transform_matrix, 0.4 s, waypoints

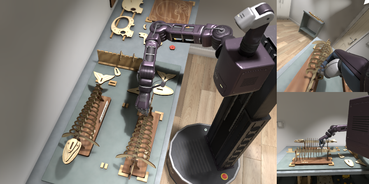R 455 6 166, -9 14 -99, 51 85 7, 0, tips 13 34 104, 14 45 105, 6 38 52, -9 36 47, -18 35 43. Base. Camera 637 659 1289, -12 -57 -81, -98 21 0
matrix: -0.853 0.515 -0.090 0.455 0.502 0.854 0.136 0.006 0.147 0.070 -0.987 0.166; gripper: 0.000; thumb: 0.013 0.034 0.104; index: 0.014 0.045 0.105; middle: 0.006 0.038 0.052; ring: -0.009 0.036 0.047; little: -0.018 0.035 0.043
base: 0.000 0.000 0.000

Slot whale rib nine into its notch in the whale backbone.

matrix: -0.852 0.515 -0.094 0.454 0.502 0.855 0.133 0.004 0.149 0.066 -0.987 0.164; thumb: 0.013 0.031 0.104; index: 0.013 0.048 0.105
